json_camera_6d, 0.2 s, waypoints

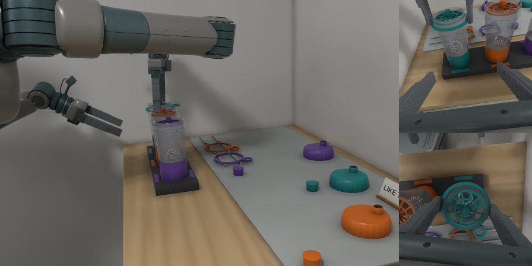R -138 -92 1309, 1 96 26, 5 -26 96, 98. L -275 -21 1275, 88 39 27, 18 25 -95, 128. Base. Camera 427, -7 -96 -26
{"right": {"position": [-0.138, -0.092, 1.309], "rotation": [-0.999, -0.003, 0.051, 0.050, -0.264, 0.963], "gripper": 0.098}, "left": {"position": [-0.275, -0.021, 1.275], "rotation": [0.433, -0.889, -0.148, 0.181, 0.246, -0.952], "gripper": 0.128}, "base": [0.000, 0.000, 0.000]}

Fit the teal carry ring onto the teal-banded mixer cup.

{"right": {"position": [-0.138, -0.092, 1.309], "rotation": [-0.999, -0.004, 0.051, 0.051, -0.263, 0.964], "gripper": 0.110}, "left": {"position": [-0.275, -0.021, 1.275], "rotation": [0.434, -0.889, -0.149, 0.181, 0.248, -0.952], "gripper": 0.128}, "base": [0.000, 0.000, 0.000]}
